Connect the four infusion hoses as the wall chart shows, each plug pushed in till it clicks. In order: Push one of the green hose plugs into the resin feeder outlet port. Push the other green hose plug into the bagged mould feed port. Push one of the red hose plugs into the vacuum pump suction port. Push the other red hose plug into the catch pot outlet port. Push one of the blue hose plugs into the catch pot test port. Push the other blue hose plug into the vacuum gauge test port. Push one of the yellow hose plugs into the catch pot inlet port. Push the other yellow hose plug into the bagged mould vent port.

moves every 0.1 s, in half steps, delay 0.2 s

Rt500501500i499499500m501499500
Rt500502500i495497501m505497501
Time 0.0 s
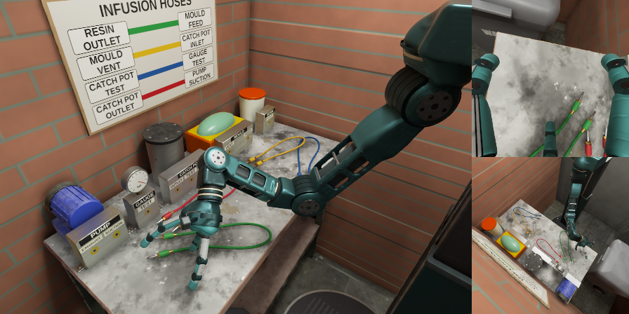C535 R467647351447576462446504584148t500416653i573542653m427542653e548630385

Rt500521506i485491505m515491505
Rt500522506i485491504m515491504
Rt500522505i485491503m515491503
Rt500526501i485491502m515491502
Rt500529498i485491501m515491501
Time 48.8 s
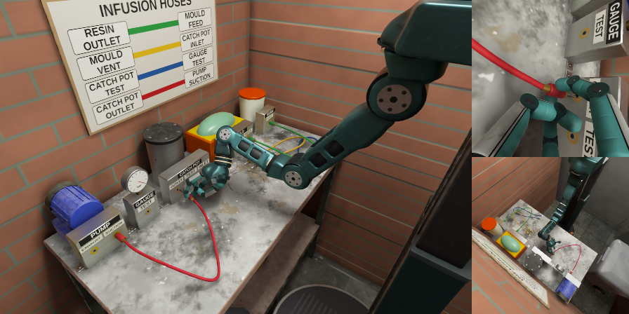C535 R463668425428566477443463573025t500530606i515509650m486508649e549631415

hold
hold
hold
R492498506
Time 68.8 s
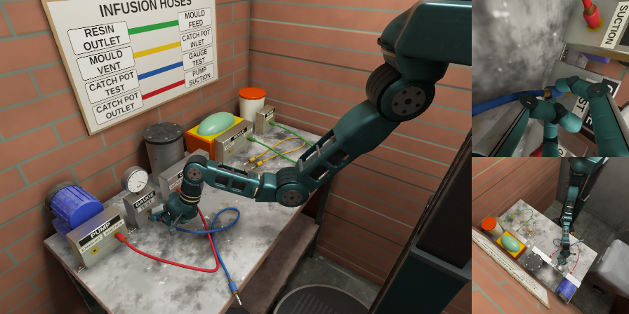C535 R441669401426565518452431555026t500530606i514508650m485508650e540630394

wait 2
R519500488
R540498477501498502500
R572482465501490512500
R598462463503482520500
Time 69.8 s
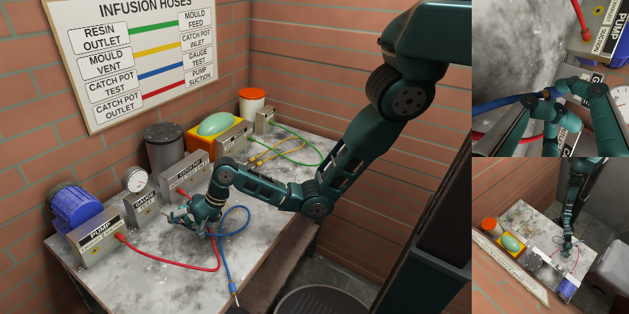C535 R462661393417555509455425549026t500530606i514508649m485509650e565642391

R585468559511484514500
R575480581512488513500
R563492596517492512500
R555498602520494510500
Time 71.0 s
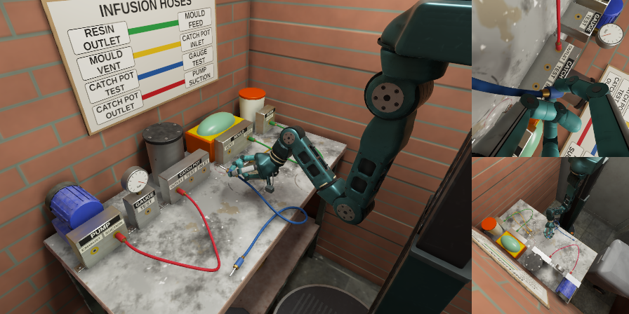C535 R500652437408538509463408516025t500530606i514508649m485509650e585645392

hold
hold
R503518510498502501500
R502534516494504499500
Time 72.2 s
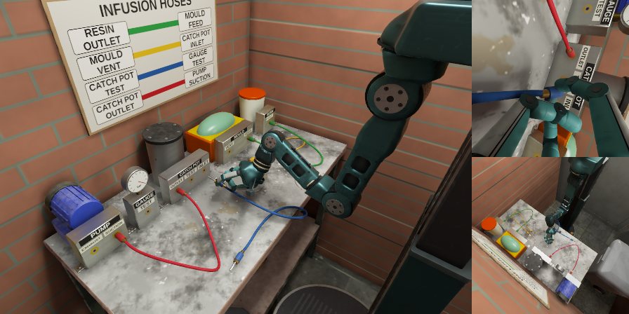C535 R486662432415553509461427556026t500530606i514508649m485509650e575643399

R444524505468508487500
R454522515479504486500
R472512513490500490500
R490504507496500495500
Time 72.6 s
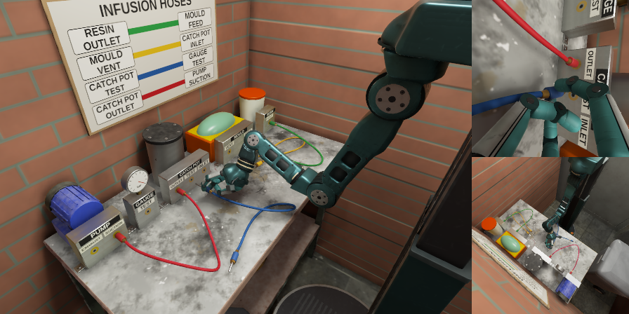C535 R474668432421561500460449577025t500530606i514508649m485509650e564639407

hold
hold
hold
hold
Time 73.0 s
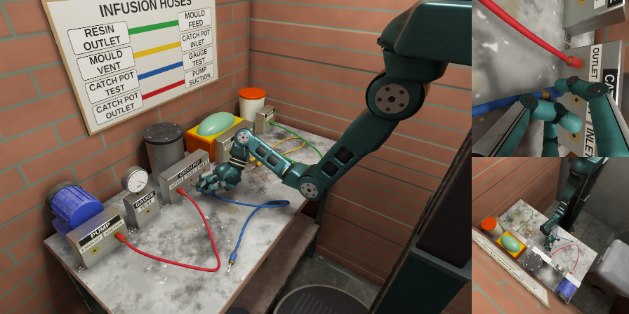C535 R473668433422563499459451577025t500530606i514508649m485509650e562638408

R502498513502504499500
R507496525500510497500
R504494525498512497500
R499496518498512497500
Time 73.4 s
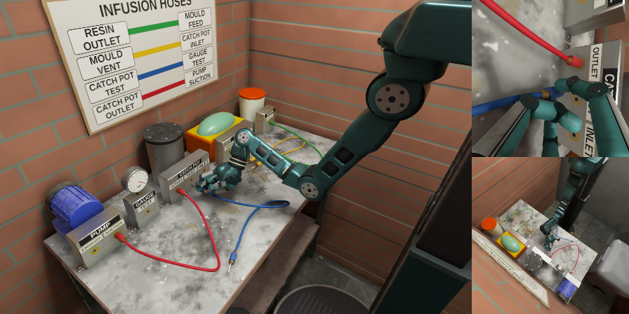C535 R473668434423563500460451578025t500530606i514508649m485509650e562638409

R491498512
R487500510
R487500510
R487500510
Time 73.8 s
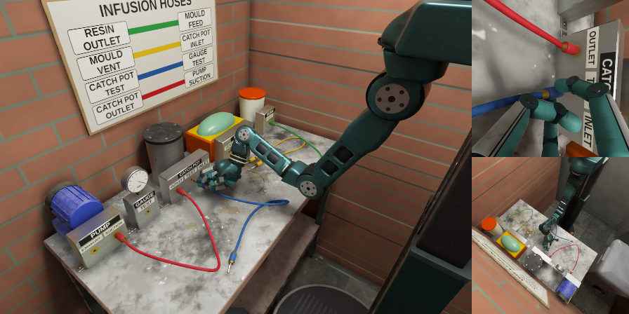C535 R472667438424565504465453581025t500530606i513508649m485509650e560638410

R492500506
R497498502
hold
hold
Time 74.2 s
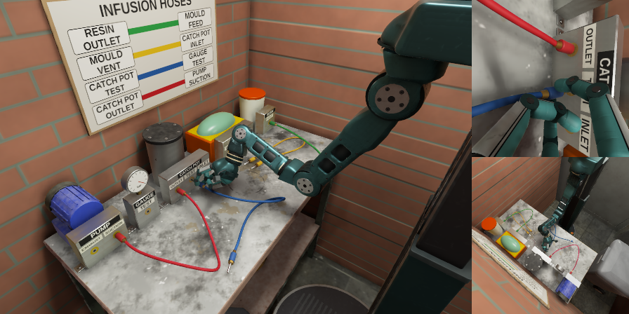C535 R470668440424565504465453581025t500530606i513508649m485509650e559637411

R492500506
R482500513
R478500517
R478498517
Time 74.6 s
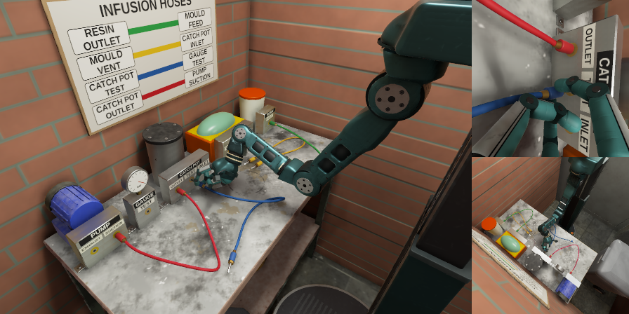C535 R469667440424565504465453581025t500530606i513508649m485509650e557636413

R481500515
R479498516
R480500513t500500499
R481500512
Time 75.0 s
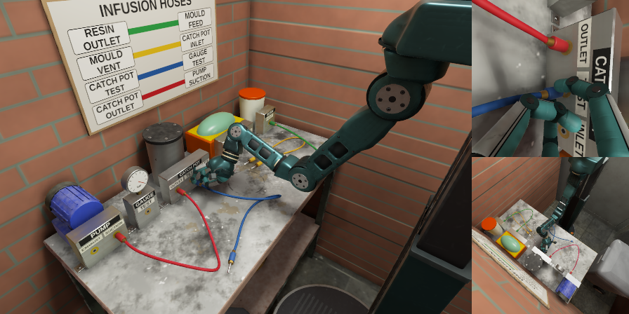C535 R466668443424565504464453581025t500530606i513507649m485509650e554634415

Rt500500501
hold
hold
R494500505
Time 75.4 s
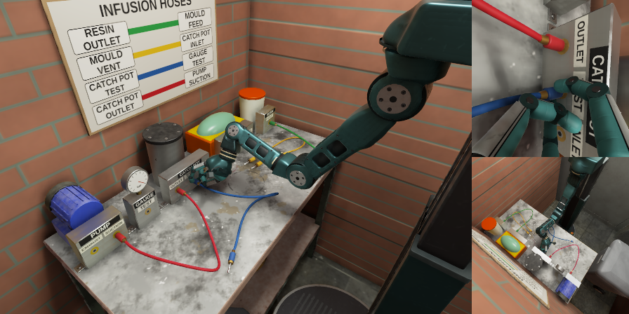C535 R465668443424565504464453581025t500530606i513507648m484509650e553633416

R498500501
R503500498
R506500495
hold
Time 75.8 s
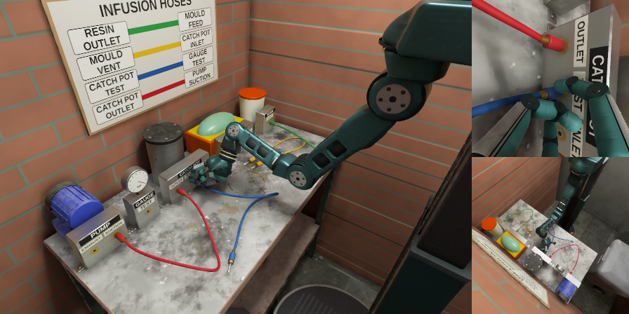C535 R465667443424565505465453581025t500530607i513507649m484509650e554634415

R505500496
Rt500499499
hold
Ri505503499m495503499
Ri506504499m494503499
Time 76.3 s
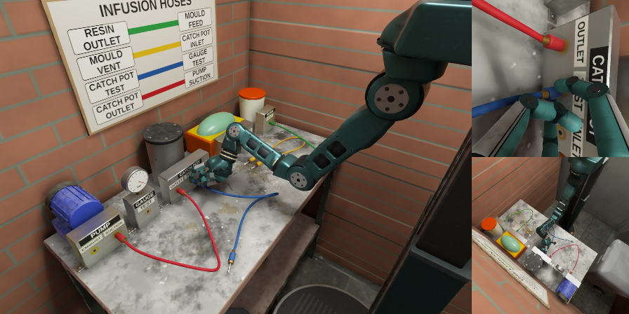C535 R465667443424564505465452581025t500529606i513508649m484509650e555634415

Rm494504499
Rt500500501i507504500m493504500
Ri506503503m497502502
Ri503502503m500500502
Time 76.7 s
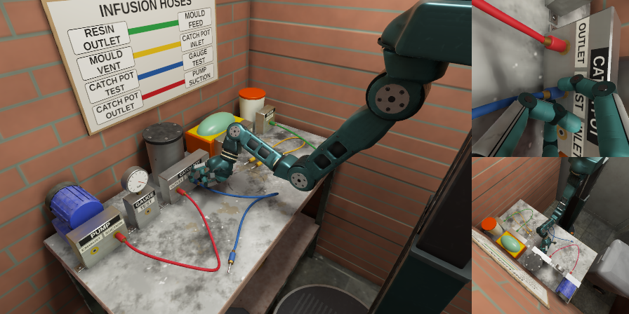C535 R466667443424565505465453581035t500529606i519511648m478513649e555634414

Ri500500503m502499503
Ri499499502
hold
hold
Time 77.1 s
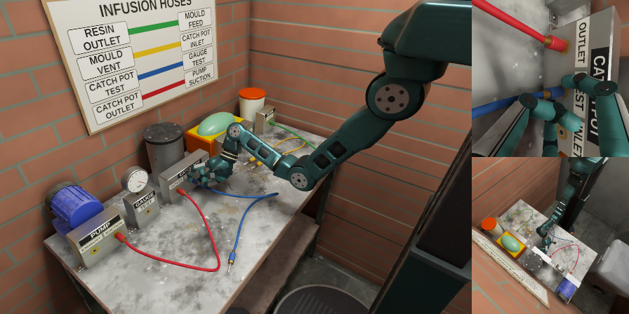C535 R466668443424565505465453581038t500529607i522513652m477513652e555634414

R503492498
R508486494
R506488495
hold
hold
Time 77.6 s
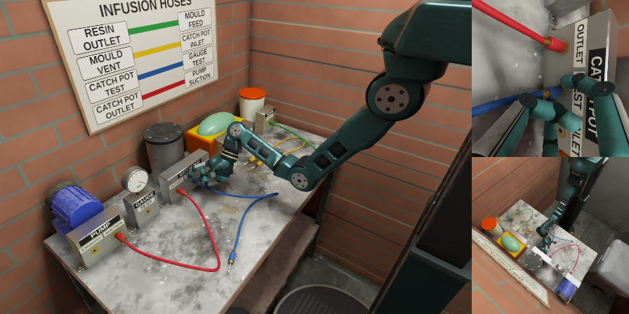C535 R467666442424565505465453581037t500529607i522513652m478513653e556635414

hold
hold
R500490500e502490499
R500474500e502476499
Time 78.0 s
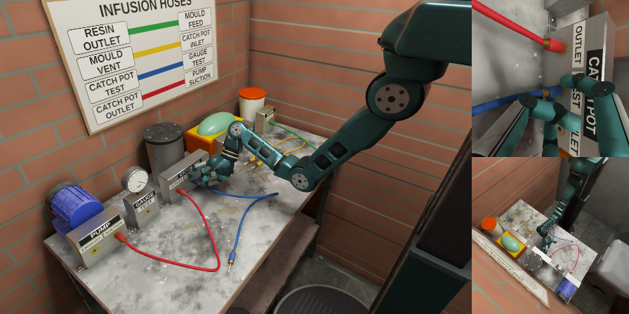C535 R467665442424565505465453581037t500529607i522513652m478513653e555635414

R500462500e502462499
R500464500e502462499
R500476500e502474499
hold
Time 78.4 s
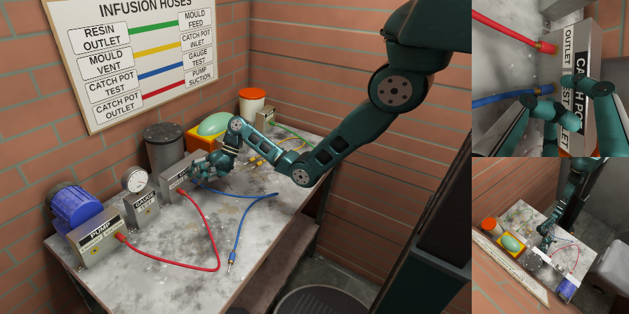C535 R467659442424564505465453581037t500529607i522513652m478513653e555628414

hold
R500500500
hold
hold
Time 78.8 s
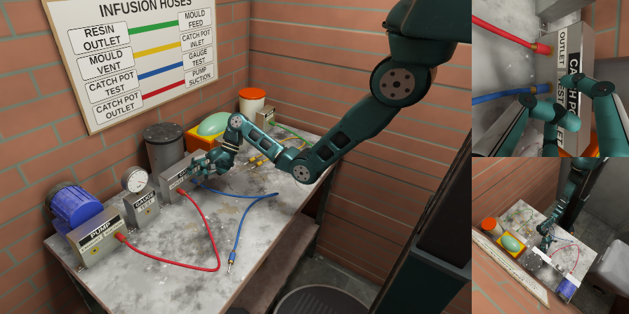C535 R467658442424565505465453581037t500529607i522513652m478513653e556627414

R512482496511498512500
R524466492523494520500
R535462481534480522500
R534468469542466519500
R533482457547460515500
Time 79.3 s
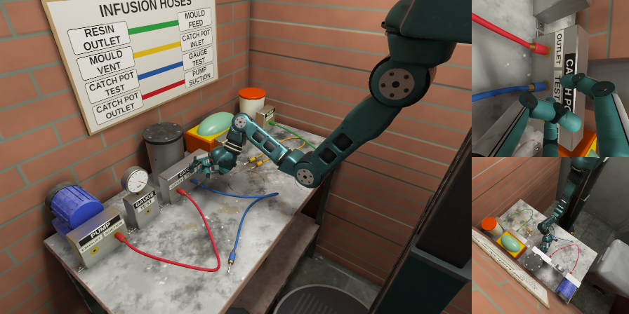C535 R470654441418557508467442574037t500529607i522513652m478513653e562631409

R530494450548458511500
R526504442548456506500
R527510437547456502500
R528514434544454499500
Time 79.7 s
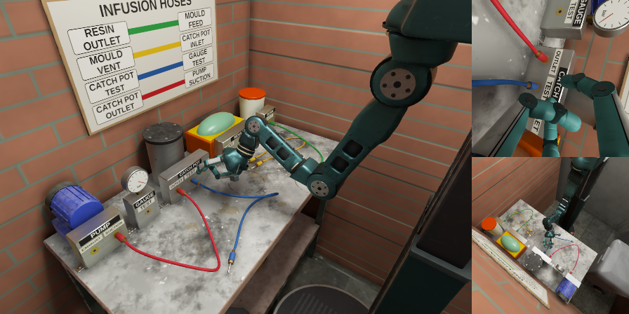C535 R476650432412547501457419540037t500529607i522513652m478513653e570634402

R528516431544452494500
R527518429541450494500
R525518428539448495500
R525518428536446495500
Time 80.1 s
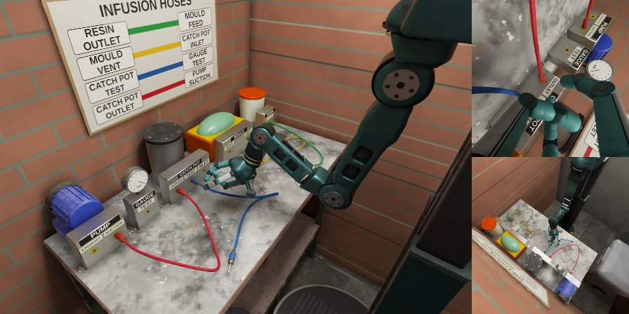C535 R482653418415551487449414497037t500529607i522513652m478513653e576636395

R527518427534446492500
R527516427531444491500
R527518427530442493500
R525518428525440493500
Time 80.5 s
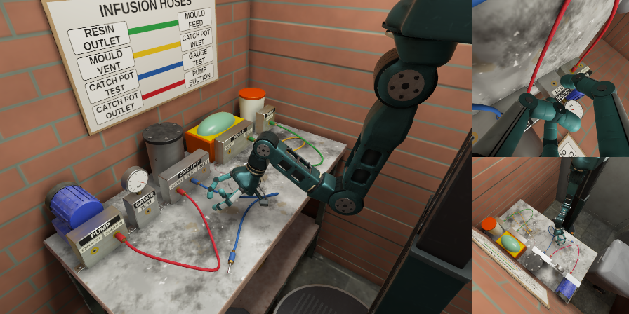C535 R489657400428561468457424452037t500529607i522513652m478513653e580637392

R524518426520440493500
R524516426517438492500
R522516430514438492500
R521514441508446491500
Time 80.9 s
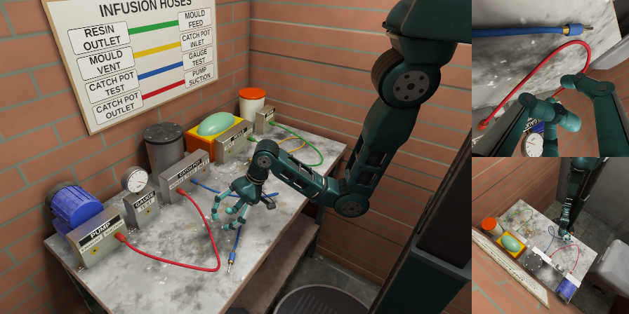C535 R494661387445569454476434429037t500529607i522513652m478513653e580637390

R516512455503460490500
R508506474501476494500
R503502490
hold
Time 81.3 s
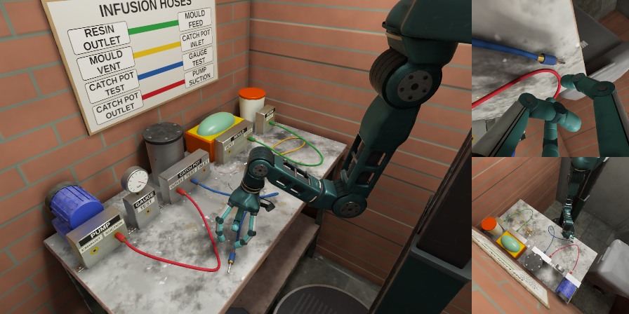C535 R498664375468575442498439421037t500529607i522513652m478513653e577637390

hold
R503514500498502494500
R506530501497502490500
R506544501498500484500
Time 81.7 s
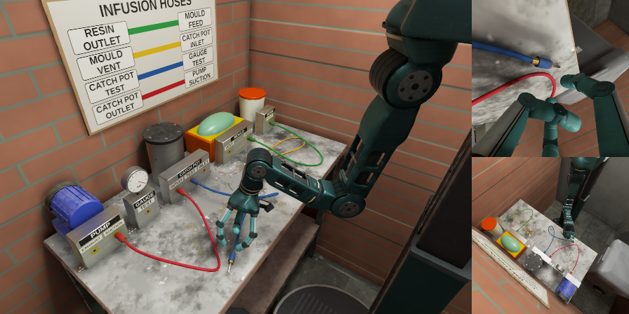C535 R499664375469575442500439421037t500529607i522513652m478513653e577637390

R506548501497500480500
R503542500497500480500
R500534500498500481500
R498524501499500483500
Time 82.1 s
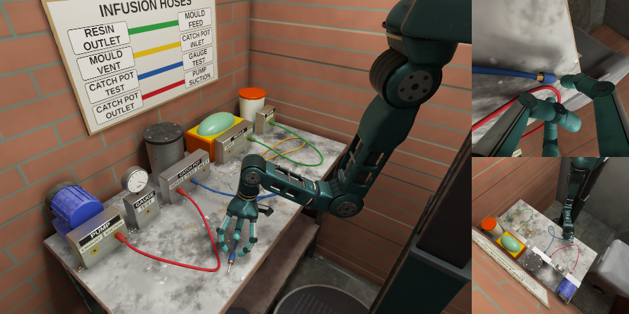C535 R500673375478577440492437423037t500529607i522513652m478513653e574636390

R500514500499500486500
R500506500500500490500
hold
hold
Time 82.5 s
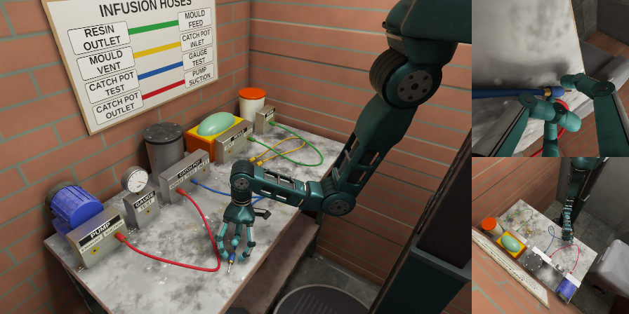C535 R500678375487578439485438423037t500529607i522513652m478513653e569635391

hold
Ri494496501m506496501
Ri487492494m513492494
Ri487492494m513492494
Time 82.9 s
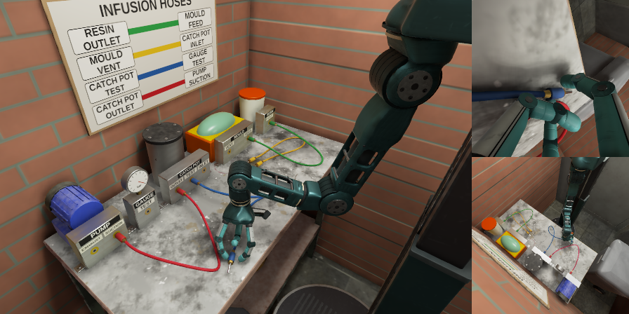C535 R500678375488579440484438423037t500529607i522513652m478513653e569635391

Ri487492493m513492493
Ri487493493m513493493
hold
hold
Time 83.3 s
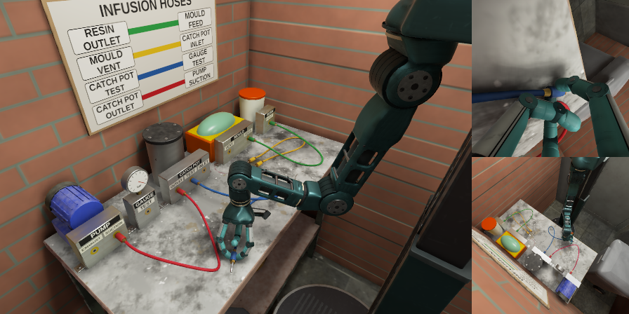C535 R500678375488579440484438423025t500529607i514508650m485509651e569635391

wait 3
R500484500500500513500
R497470500501504524500
R490456500501518527500
R477450500495534524500
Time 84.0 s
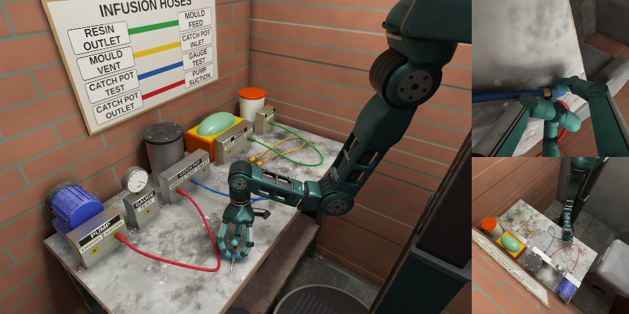C535 R500676375483578440487438423025t500529607i514508650m485509651e573636390

R460454500491544517500
R447464500486548511500
R440474500485548504500
R437480500483548498500
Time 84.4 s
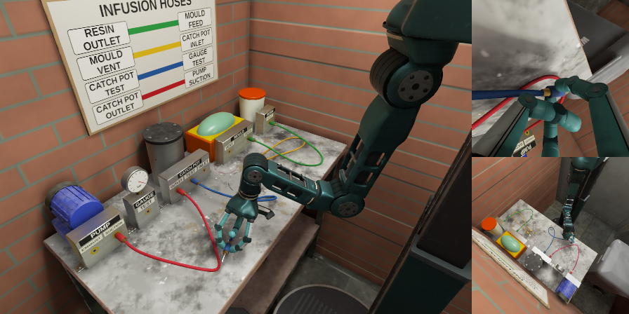C535 R493666375458572444479433429025t500529607i514508650m485509651e575636390

R436484501481548495500
R436486501478548494500
R434486500478548494500
R434486500479546496500
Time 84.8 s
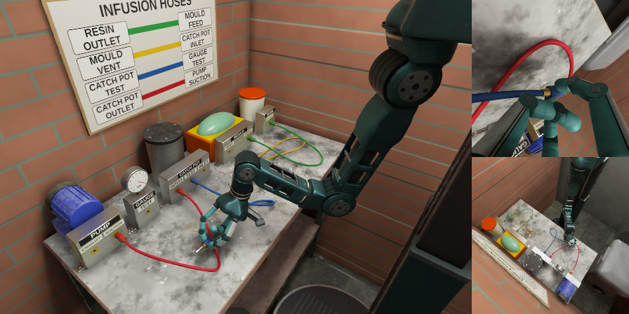C535 R480662375441566453457425449025t500529607i514508650m485509651e567635390

R434486500479546496500
R434488500478548494500
R436486501478548491500
R437486500479546489500
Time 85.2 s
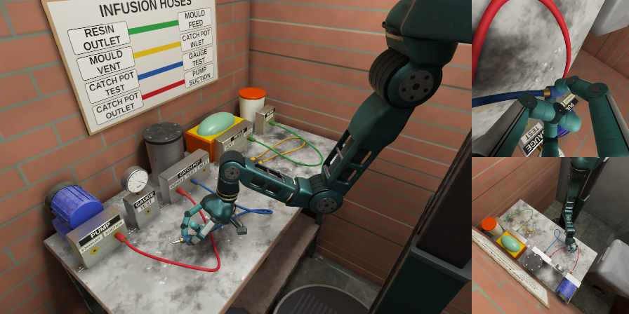C535 R466659375430562465442422478025t500529607i514508650m485509651e557632390

R437486503479544486500
R438490507481546485500
R442498519483548485500
R450506530485548487500
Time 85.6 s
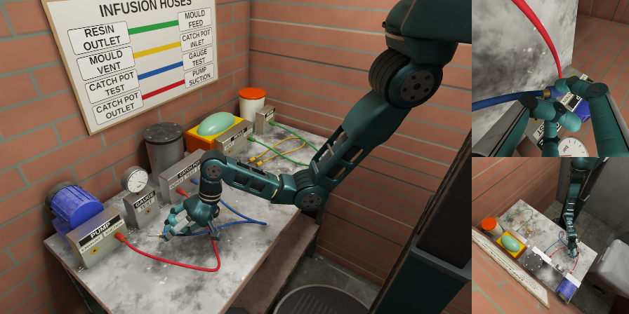C535 R451657376426565482433427514025t500529607i514508650m485509651e545626389

R476516544486548488500
R499526551486548488500
R513532553487548490500
R513534553490548490500
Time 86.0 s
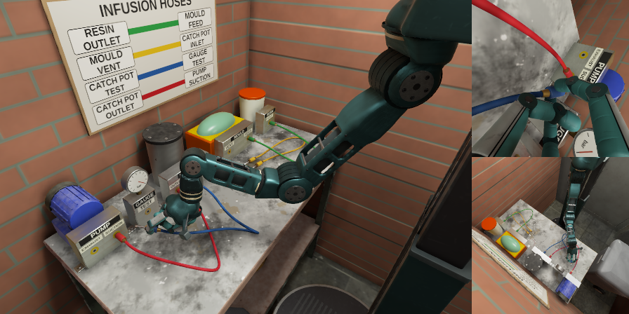C535 R445659383429570498435435540025t500529607i513508650m485509651e539622391

R504532548493536490500
R491528542494524489500
R489516526
R494506509
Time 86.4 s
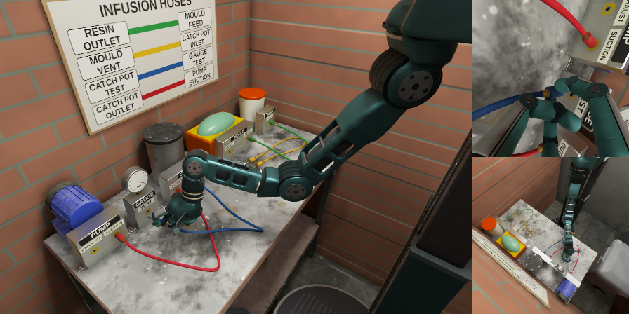C535 R447666394435575512446443562025t500529607i513508650m485509651e539622393

hold
hold
hold
R500500500
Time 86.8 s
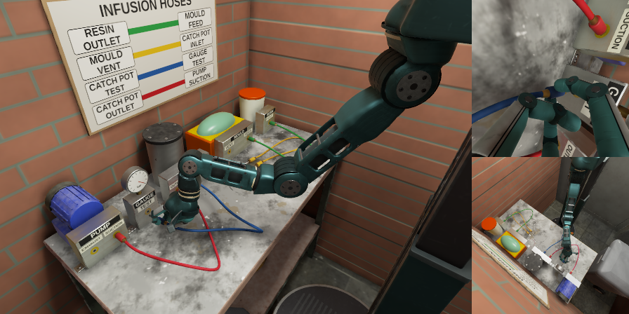C535 R445668396437577514446445564025t500529607i513508650m485509651e538621394

R498500501499506498500
R495500504498514497500
R492498503498520497500
R490496503499522496500
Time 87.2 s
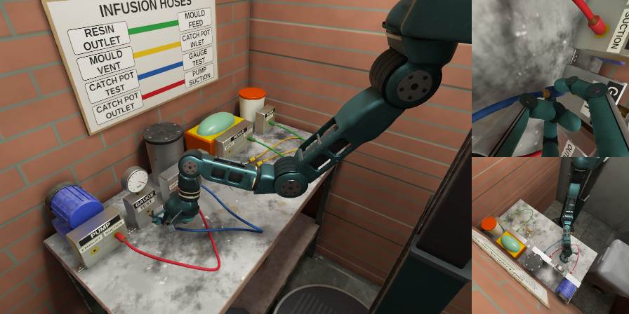C535 R445668397438577515448445566025t500529607i513508650m485509651e537621394

R488498501499518496500
R493498500499510498500
hold
hold
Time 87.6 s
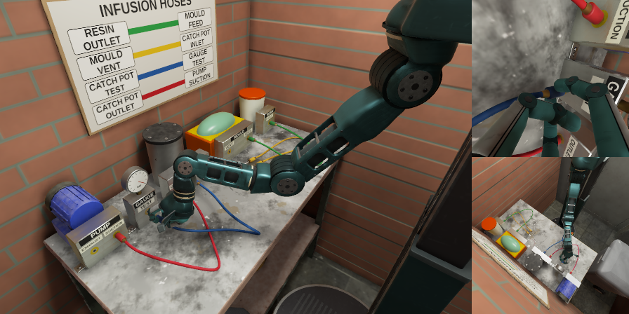C535 R443667397443579522455447572025t500529607i513508649m484509651e534619393

hold
hold
R499498498500502500500
R499498498500504500500
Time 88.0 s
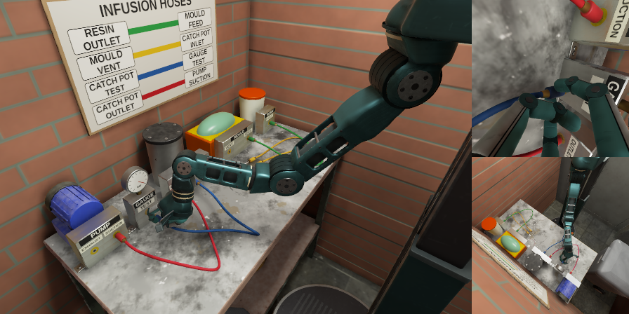C535 R443667397443579522456448573025t500529607i513508649m484509651e534619393

R496498501
R494498505
R490498507
R489500508
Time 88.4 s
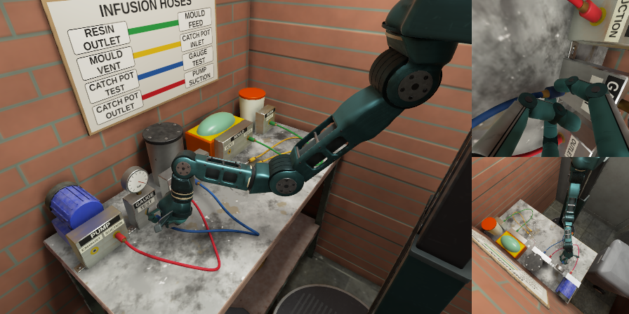C535 R443667398443579523457447573025t500529607i513508649m484509651e534618393

R490500507
hold
hold
hold
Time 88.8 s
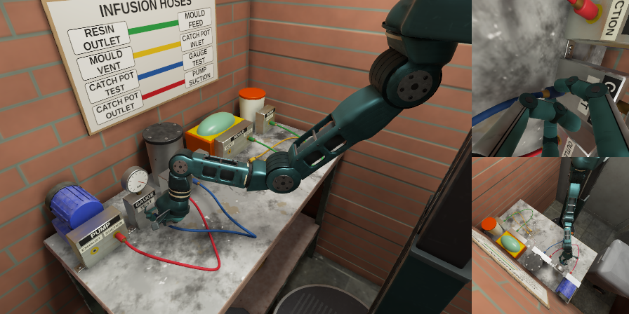C535 R441667399443579523457447574025t500529607i513508649m484509651e532617393

hold
R494500505
R486500511
R481498515
R479498516
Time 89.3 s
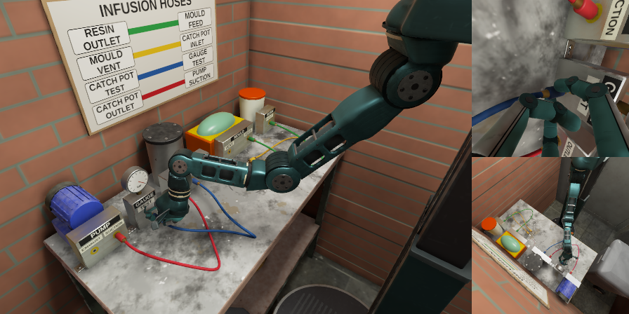C535 R440667400443579523457448573025t500529607i513507649m484509651e531616394

R479500516
R479498516
R478498517
R481500515
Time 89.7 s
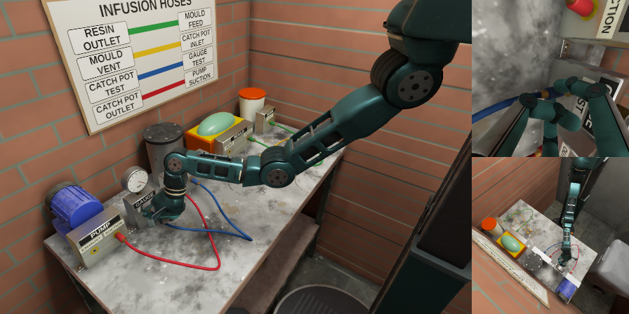C535 R437667402443579523457448573025t500529607i512507649m484509651e527613395

hold
hold
Rt500500499
R494498505
